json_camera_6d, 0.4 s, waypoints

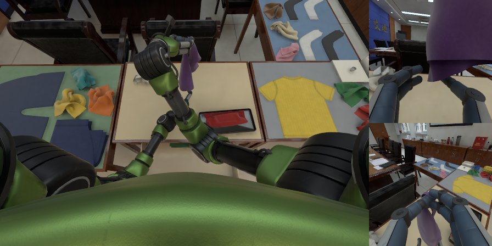R 13 -301 552, 66 -45 61, 72 61 -33, 0, tips 0 -5 145, 12 6 147, -12 1 146. L -17 -206 843, 4 -95 32, 100 3 -1, 32, tips 0 26 145, 12 -24 146, -12 -23 147. Base. Head 0 69. Camera 1638, 0 -36 -93
{"right": {"position": [0.013, -0.301, 0.552], "rotation": [0.229, -0.651, -0.724, 0.719, 0.614, -0.325], "gripper": 0.000, "thumb": [0.000, -0.005, 0.145], "index": [0.012, 0.006, 0.147], "middle": [-0.012, 0.001, 0.146]}, "left": {"position": [-0.017, -0.206, 0.843], "rotation": [0.001, -0.316, -0.949, 0.999, 0.034, -0.010], "gripper": 0.032, "thumb": [0.000, 0.026, 0.145], "index": [0.012, -0.024, 0.146], "middle": [-0.012, -0.023, 0.147]}, "base": [0.000, 0.000, 0.000], "head": [0.000, 1.198]}

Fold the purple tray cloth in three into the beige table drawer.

{"right": {"position": [0.012, -0.302, 0.551], "rotation": [0.228, -0.649, -0.726, 0.722, 0.613, -0.322], "gripper": 0.000, "thumb": [0.000, 0.009, 0.139], "index": [0.012, -0.006, 0.142], "middle": [-0.012, -0.007, 0.142]}, "left": {"position": [-0.017, -0.206, 0.843], "rotation": [0.001, -0.316, -0.949, 0.999, 0.034, -0.010], "gripper": 0.019, "thumb": [0.000, 0.019, 0.145], "index": [0.012, -0.017, 0.146], "middle": [-0.012, -0.015, 0.147]}, "base": [0.000, 0.000, 0.000], "head": [0.006, 1.198]}
